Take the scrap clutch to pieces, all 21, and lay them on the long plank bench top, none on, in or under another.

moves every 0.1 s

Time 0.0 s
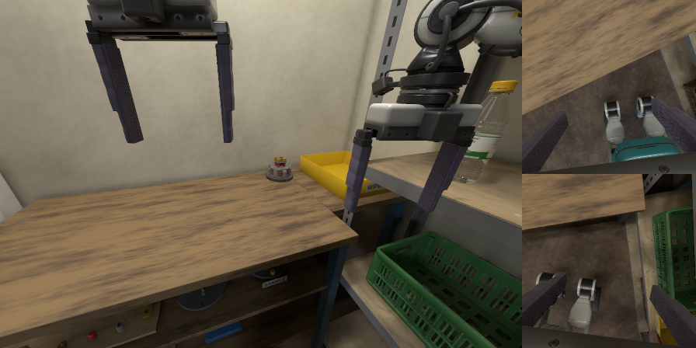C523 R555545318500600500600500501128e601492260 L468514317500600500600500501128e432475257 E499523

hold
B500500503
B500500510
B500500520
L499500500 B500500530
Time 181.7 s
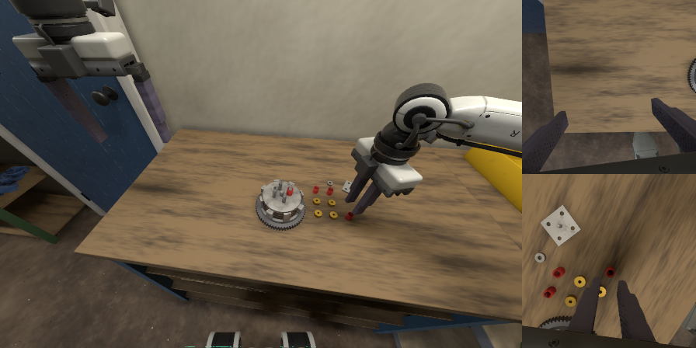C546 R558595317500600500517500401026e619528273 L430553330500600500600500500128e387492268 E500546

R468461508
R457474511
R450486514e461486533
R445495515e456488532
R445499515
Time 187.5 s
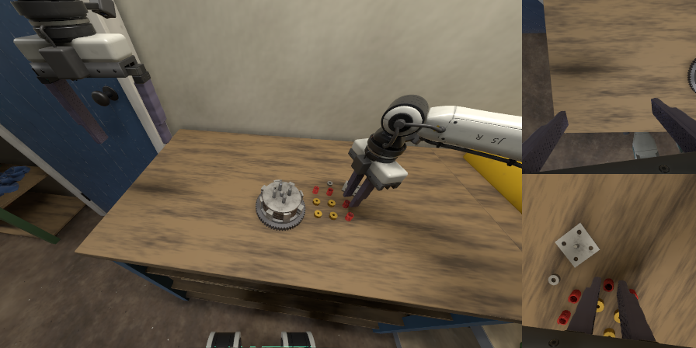C546 R563604328500600501517501401026e617532275 L430554330500600500600500500128e387492268 E500546

R493455500499503500500
R481456499499508500500
R469462499500514500500e482480516
R458473498500519500500e475481521
R450483498500522500540e469485525
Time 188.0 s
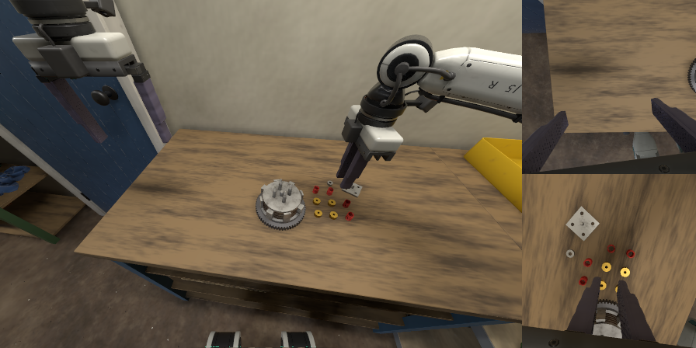C546 R548584327500600500493500400026e610522281 L430553330500600500600500500128e388492268 E500546

R446492499500523500540e465488526
R445497499500524500540
R445500498500524501540
R446500498500524501540
R455500498500520501540
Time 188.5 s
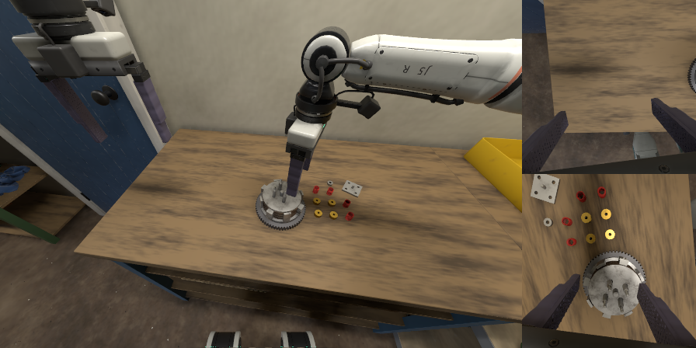C546 R518583326500600500451500413099e589517295 L430553330500600500600500500128e388492268 E500546

R467500499500514501533
R483500500500508501500
R495500500
hold
R500500500
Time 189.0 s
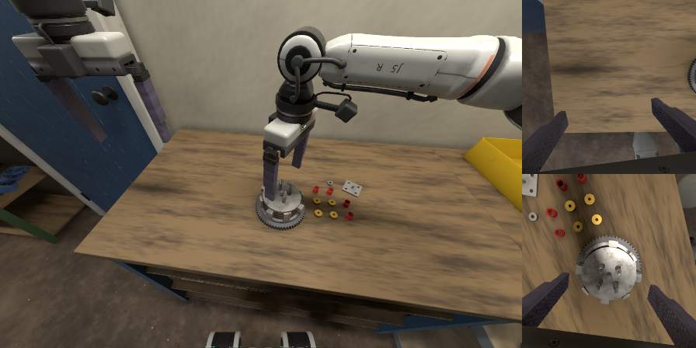C546 R512582326500600500442500418121e581517297 L430553330500600500600500500128e387492268 E500546

R500502500
R500512500
R500524501
R500532501
R500532500
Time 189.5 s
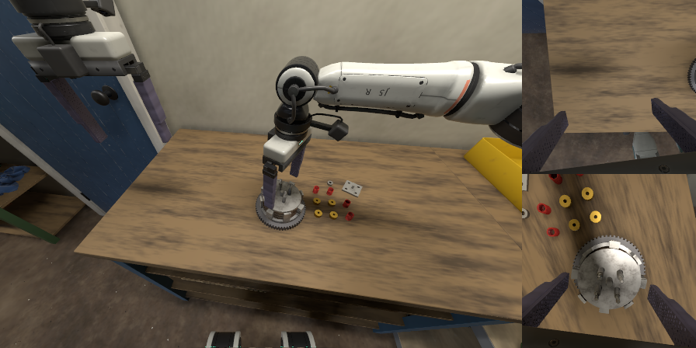C546 R512593326500600500442500418121e582521298 L430553330500600500600500500128e388492268 E500546

R500524500
R500515500
R500507500
hold
hold
R500500500500499499460
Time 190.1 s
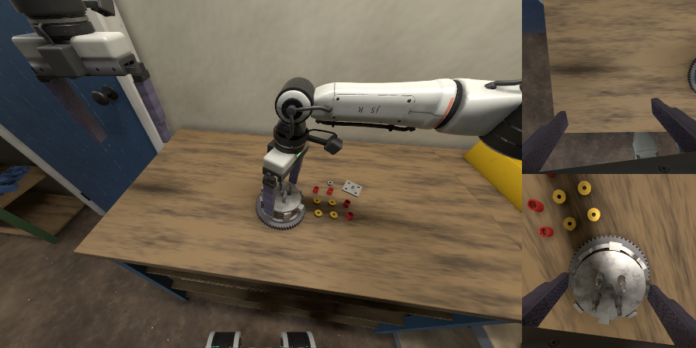C546 R512599326499600500442500418121e582525299 L430553330500600500600500500128e388492268 E500546

R500500500500499499460
R500500500500500500460
Re501496499
R500500500500500500460
R500500500500500500490
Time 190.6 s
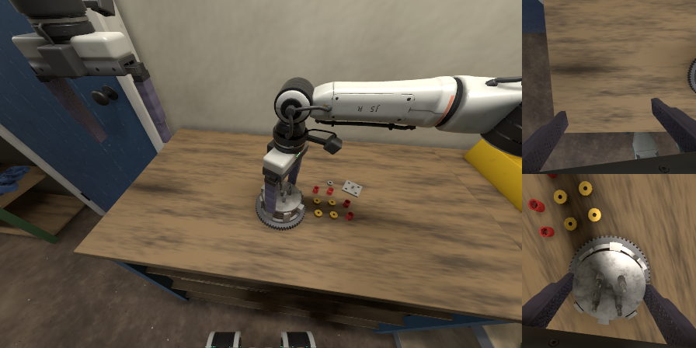C546 R512599326500600500443500418107e581524299 L430553330500600500600500500128e388492268 E500546

R499494500500500500490
R500483500500500500490
R500472500
R500465500
R500471500
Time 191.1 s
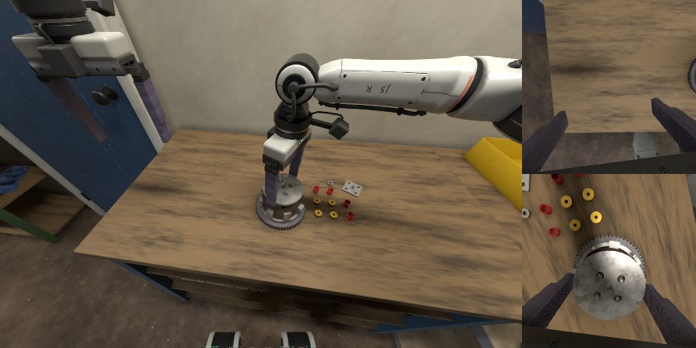C546 R512588326500600500443500418107e581519298 L430553330500600500600500500128e387492268 E500546

R500486500
R500497500
hold
hold
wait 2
R514498500 L516506499500501500500
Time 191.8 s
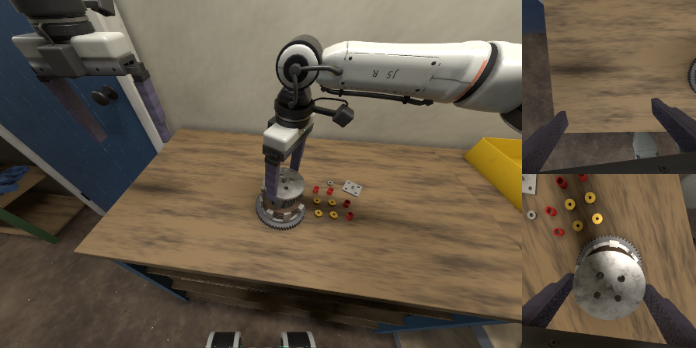C546 R512585326500600500443500418107e581517298 L430553330500600500600500500128e388492268 E500546

R529497500 L533512498500503500500
R544497501 L549516498500505500500e523494518
R553498501 L557519498500505500500e530493521
R557499501 L559521497500505500500e534496523
R557500501 L559521497500505500500e536498523
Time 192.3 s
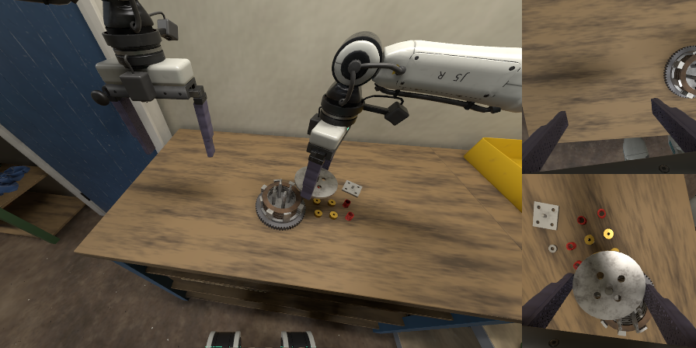C546 R535584327500600500443500418107e600519288 L455562329499600500600501492128e401490278 E500546

R558500500 L559520498500505499500e539500523
R558500500 L559520498500505499500e542503522
R558500501 L560521497500505499500e544506520
R559499501 L560521497500505499500e547508518
R559499501 L559520498501505499500
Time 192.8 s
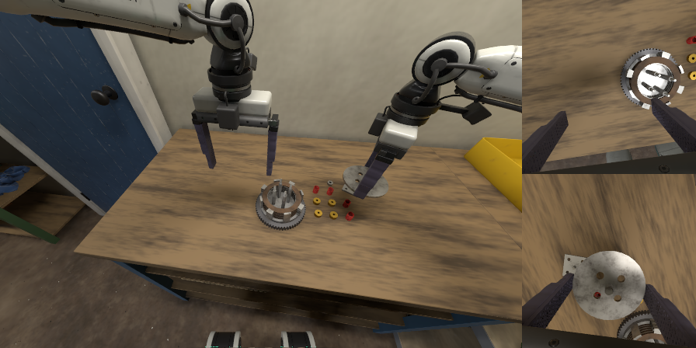C546 R567584327500600500443500418107e619523272 L488574327500600499598500482128e425492289 E500546

R558500501 L558520498501505499500
R558500501 L550518498500504499500
R558500501e514503475 L539514498500503500500
R557502500 L521507500501502500500
R556505501 L506502500501501499500
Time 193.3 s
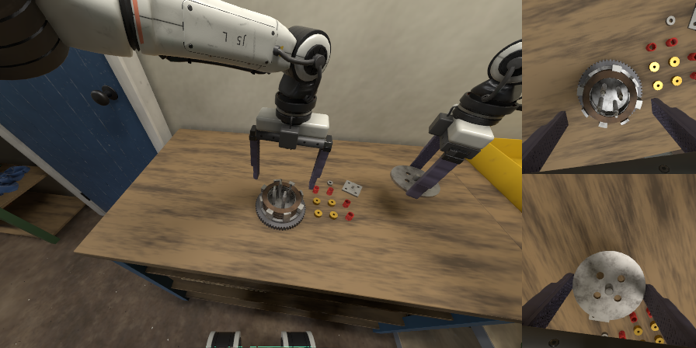C546 R599584327499600500443500418107e627526258 L512582326499600499597501476128e446499294 E500546

R553510501
R550514501 L499499501
R546521501
R539528501
R528535501
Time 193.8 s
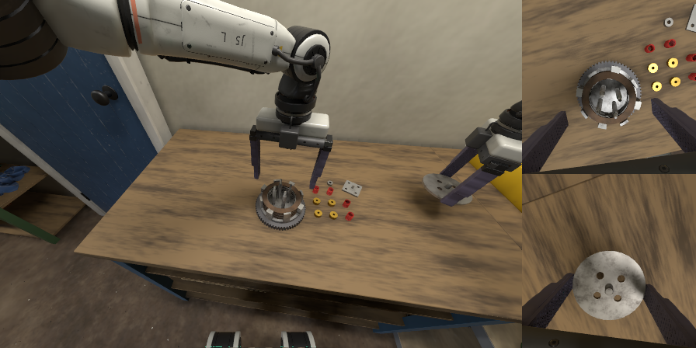C546 R626595327500600500443499418107e630531253 L512582326500600500597500476128e446499294 E500546

R517539500
R508536500
R503531500
R500521501
R499513500501500500514
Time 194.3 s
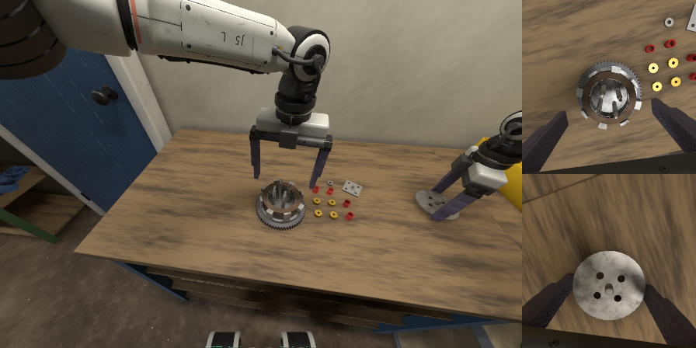C546 R631612327500600500443500418107e630535253 L512582326500600500597500476128e445499294 E500546

R499505500
hold
hold
hold
hold
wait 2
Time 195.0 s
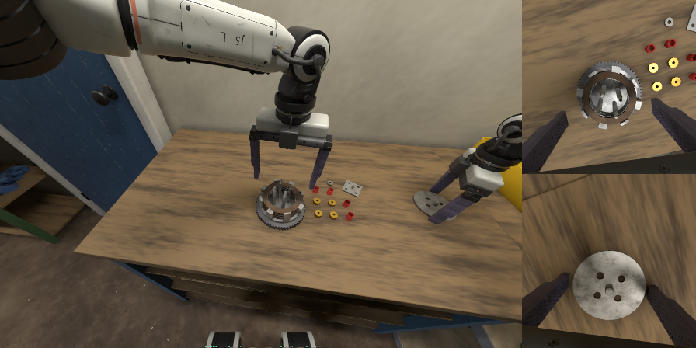C546 R631613328500600500443500418121e630535253 L512582326500600500597500476128e446499294 E500546

R500488500 L501511500
R500473500500500500500e501491498 L501522500e504507503
R500459500e500488498 L500531500e504510505
R500453499e500489499 L500533500e504513506
R500458499e499489502 L500527500
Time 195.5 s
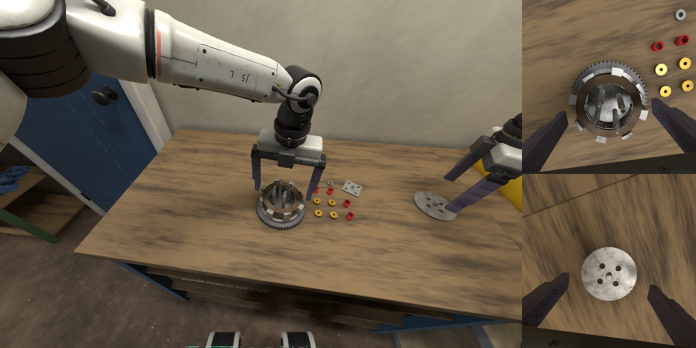C546 R631595327500600501443501418121e630531252 L512596326500600500597500476128e447503296 E500546

R500467500e499493501 L500519500
R499481500e499496502 L500510500
R500494500 L500504500
hold
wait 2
L500500500500500500460
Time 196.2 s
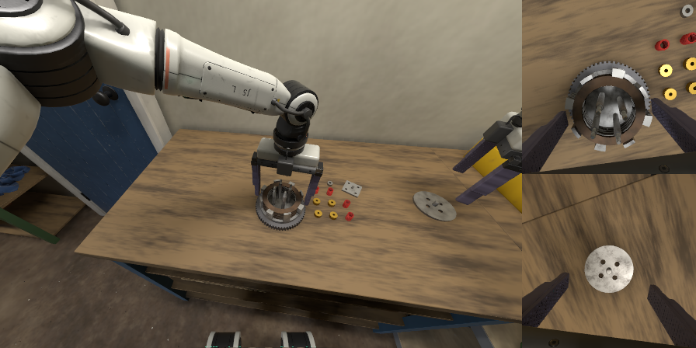C546 R631589327500600500443500418121e630529252 L512600326500600500597500476128e448506297 E500546

L500500500500500500460
L500500500500500500460
hold
L500500500500500500460
L500500500500500500490
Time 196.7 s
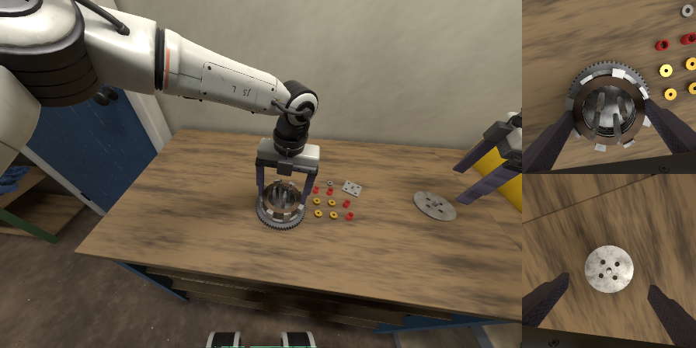C546 R631589327500600500443500418121e630529252 L512600326500600500597500476108e448506297 E500546

L500493500500500500490
L500482500500500500490
L500471500
L500464500
L500469500
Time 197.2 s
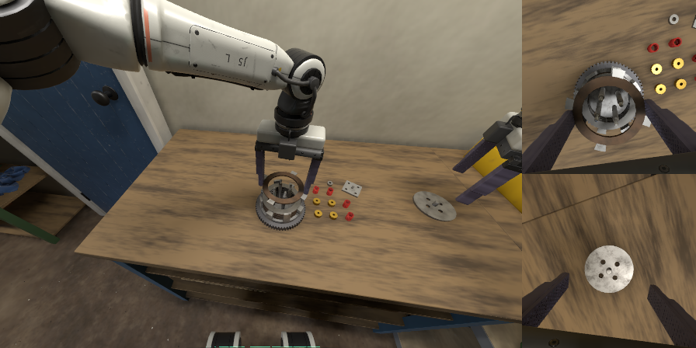C546 R631589327500600500443500418121e630529253 L512587326500600500597500476108e446501295 E500546

L500485500
hold
L500501500
hold
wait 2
R494490500 L486499498
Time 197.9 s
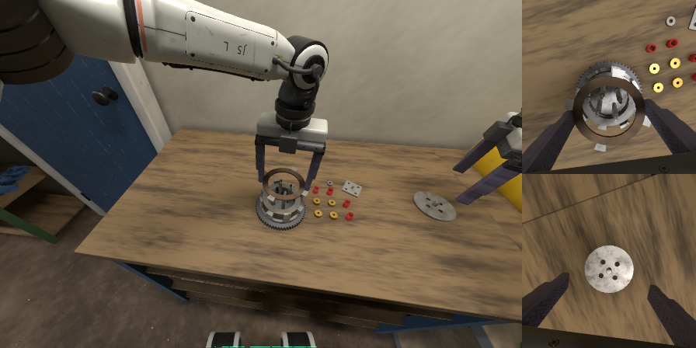C546 R631589327500600500443500418121e630529252 L512585326500600500597500476108e446500295 E500546

R484481500500499500500 L471497496
R465483499500498500500 L457497494e461487493
R450493499500497500500 L449499493e455488490
R443498499500496500500 L445499492e451491489
R440499500500496500500 L444499492e451494486
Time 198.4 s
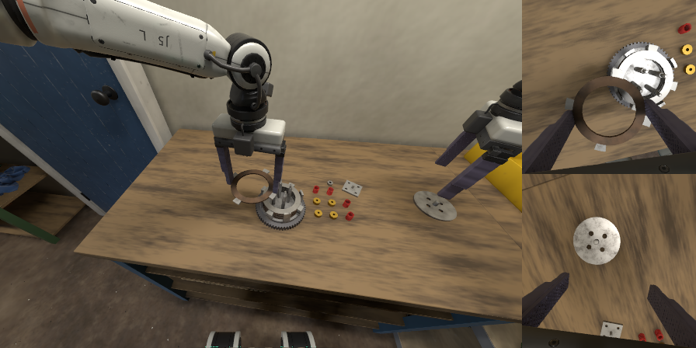C546 R610583327500600501446501416121e629527255 L489584323501600501597499476108e424494291 E500546

R439500499499496501500 L443500492e452497483
R439501499499496501500 L443500492e452500480
R438500499500496501500 L443500492e453502478
R438500499500496500500 L442500491e453507476
R439500499500496500500 L443500491e450518475
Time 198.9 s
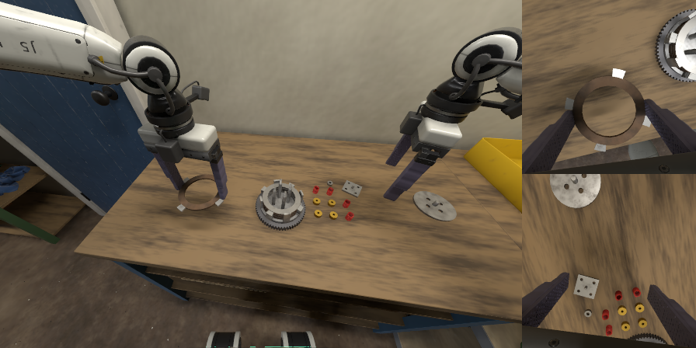C546 R577583327501600500453501412121e622524268 L457584319501600500597499475108e396495279 E500546

R438500499500496501500 L443501492e452524473
R438499499500496501500 L444503492e456528471
R439500499500496501500 L446505492e460533471
R439500500500497501500 L448510493e466534472
R438500500500496501500 L450515494e472528470
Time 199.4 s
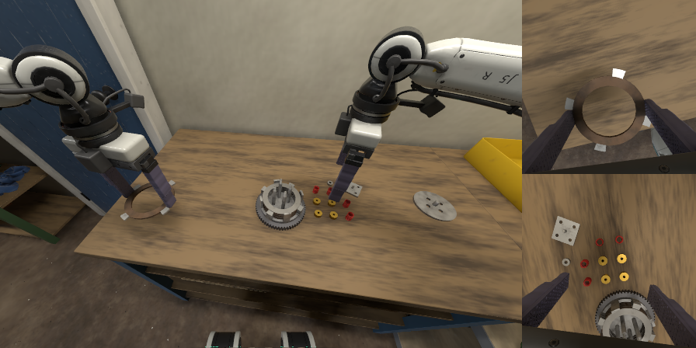C546 R543582327500600500459500409121e605519285 L427586314501600500597499476108e372512263 E500546

R438500499500496501500 L456522493e478528473
R440500499500496501500 L463528494e483529478
R449500500500497500500 L473535496
R461500500501498500500 L483539498
R478500499 L492537500
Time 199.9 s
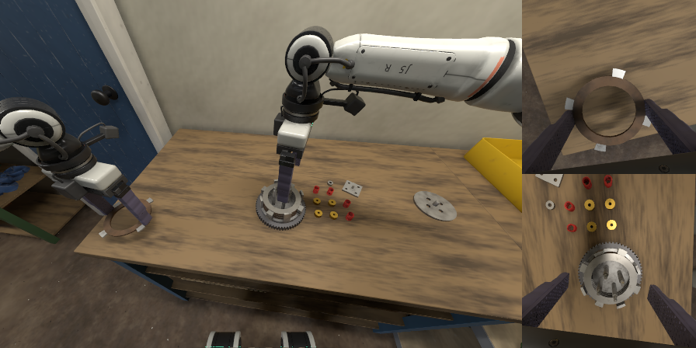C546 R514582326501600500465500406121e583517297 L410603312500600500597500476108e365525253 E500546

R493500500500499501500 L498531500e499512502
L500521500
R501500500 L500512500500500500514
L500505500
hold
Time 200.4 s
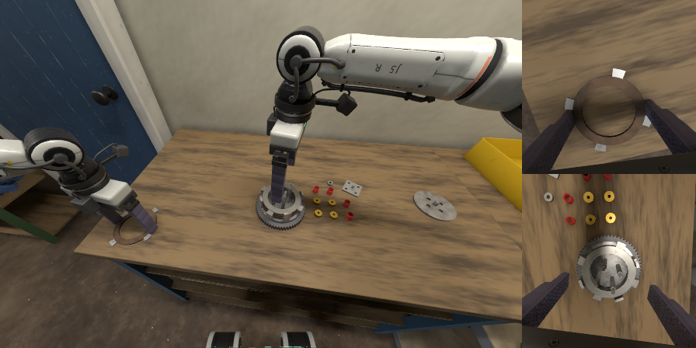C546 R512582326500600500466500406121e581517298 L409613312500600500597500476108e364528254 E500546

hold
hold
hold
R500511500 L500487500
R500524500e500507502 L500472500
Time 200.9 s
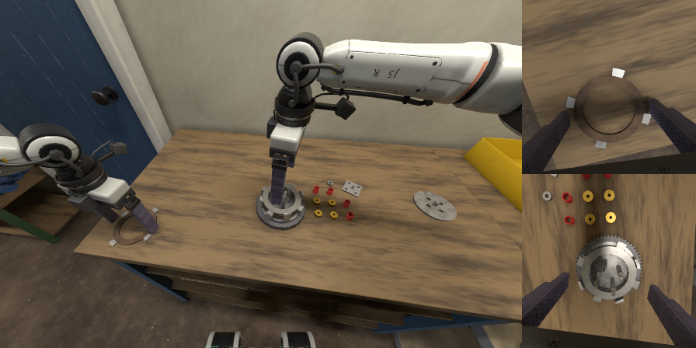C546 R512586326500600500466500406121e581518298 L409609312500600500597500476122e364528254 E500546

R500532500 L501460500
R500534500 L501455501
R500529501 L500458500
R500520501 L500467500
R499510500 L500482500
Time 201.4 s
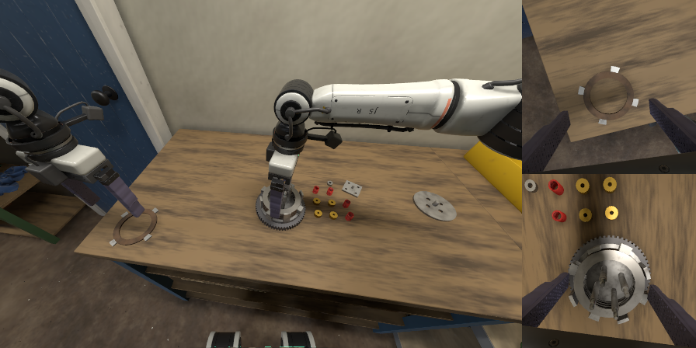C546 R512600326500600500466500406121e581525299 L409589312500600500597500476122e364524252 E500546

R500504500 L500494500
R500501500
hold
R500500500500500500460
R500500500500500500460
R500500500500500500460
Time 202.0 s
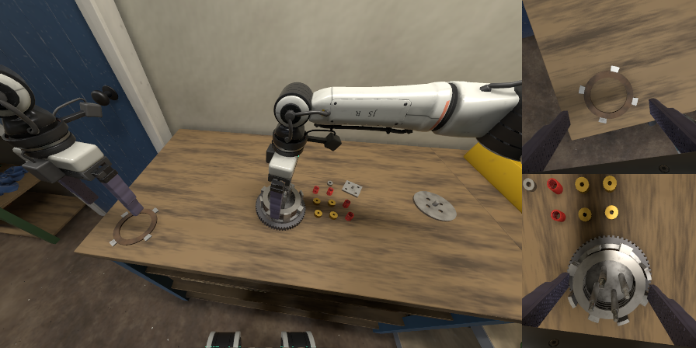C546 R512601326500600500466500406110e581525299 L409589312500600500597500476122e364524252 E500546

R500500500500500500460
R500500500500500500490
R500500500500500500490
R500498500500500500490
R500487500
R500474500
R500465500
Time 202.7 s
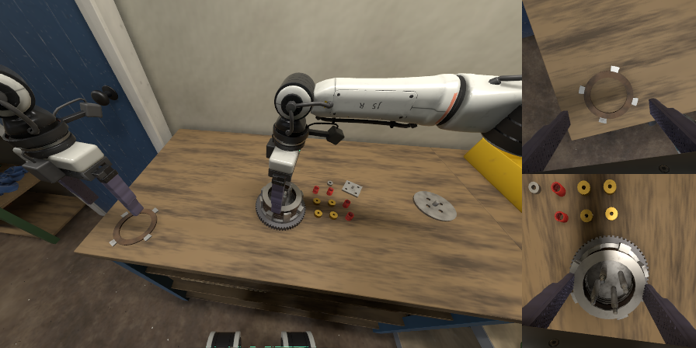C546 R512595326500600500466500406104e582523299 L409589312500600500597500476122e364524252 E500546

R500462499
R500475499
R500492500
hold
hold
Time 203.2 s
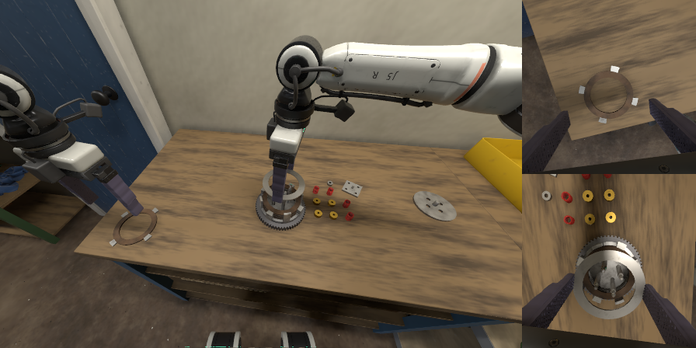C546 R512585326500600500466500406104e581518298 L409589312500600500597500476122e364524252 E500546

R513498505 L505489501
R527497511 L514480502
R540498517 L533484505e512483521
R548499520 L549494507e520478532
R552499522 L557499508e526478538
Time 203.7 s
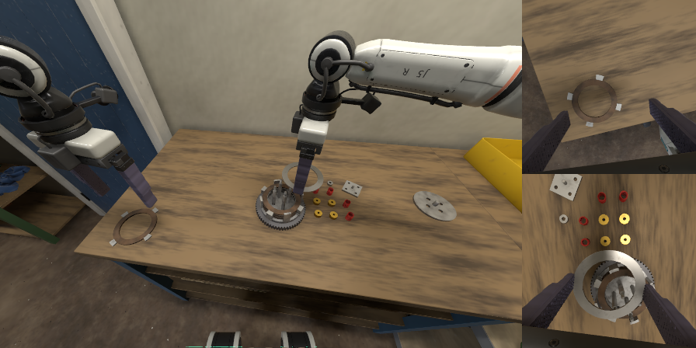C546 R528584333500600500466500406104e592519294 L422583314500600500597500476122e370517261 E500546

R553500522 L559500509500500500506e530481539
R553500522 L560500509e535483539
R553500522 L560500509e538486537
R553500522 L560500509e541488535
R553500522 L561500509e544490532
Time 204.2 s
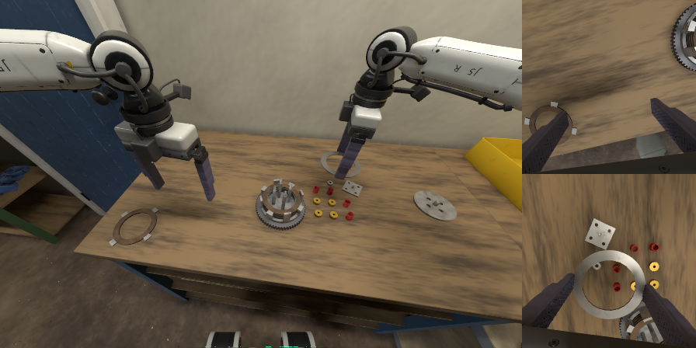C546 R557584345500600500466500406104e604522286 L455582318499600499597501476127e390507282 E500546

R552502522 L561500509e547492529
R551505521 L560500509501500499500e549495525
R549510520 L560500509e551498522
R546515519 L560500509e553500518
R541522518 L560500509e555502514
